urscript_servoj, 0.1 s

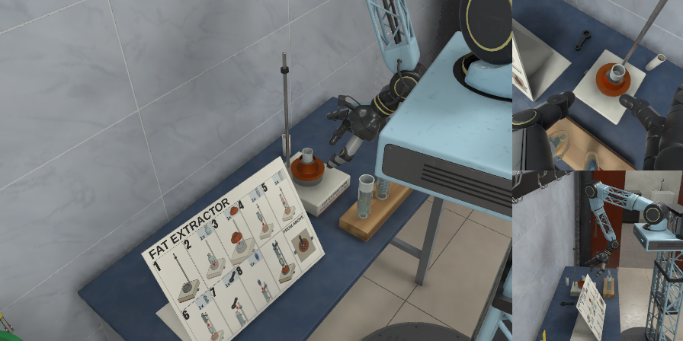R joints 35 73 -13 131 127 60 -108, 443 -206 192, 56 24 -79, 40 -91 1, 71, tips 0 -48 176, 30 122 159, 0 46 178, -30 122 159. Torso joints 835. Camera -6 755 1033, 46 -61 -65, -83 -55 -7
servoj([0.6074, 1.2702, -0.2254, 2.2816, 2.2139, 1.0555, -1.8786])
rq_move(135)
set_thumb([0.000, -0.048, 0.176])
set_index([0.030, 0.122, 0.159])
set_middle([0.000, 0.046, 0.178])
set_ring([-0.030, 0.122, 0.159])
set_torso([0.835])

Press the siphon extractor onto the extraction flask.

servoj([0.6147, 1.2515, -0.2874, 2.3127, 2.0612, 1.0561, -1.9396])
rq_move(134)
set_thumb([0.000, -0.049, 0.176])
set_index([0.030, 0.125, 0.157])
set_ring([-0.030, 0.125, 0.157])
